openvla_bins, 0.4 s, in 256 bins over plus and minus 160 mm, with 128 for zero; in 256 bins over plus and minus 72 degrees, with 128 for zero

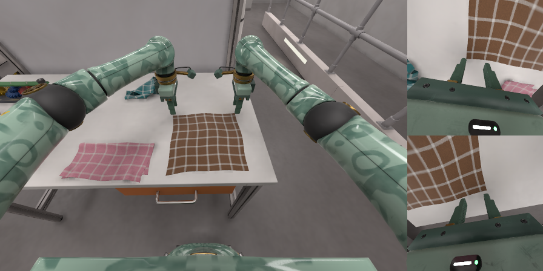R 135 -118 608, 1 62 78, 0 -78 62, 40. L -121 -113 602, 2 62 79, 0 79 -62, 40. Base. Head 0 52. Camera 1325, 0 -62 -79

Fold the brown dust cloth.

128 130 131 128 128 128 93 128 131 131 128 128 128 93 128 127 128 128 128
